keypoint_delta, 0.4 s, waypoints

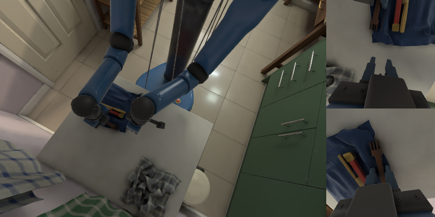R -225 717 156, 0 100 0, -51 0 -86, 26. L -68 668 122, -18 98 -6, 45 14 88, 29. Base. Camera 1521, 8 95 30, 100 -8 0

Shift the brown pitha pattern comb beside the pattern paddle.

R500504500500499500500499500 B500500500
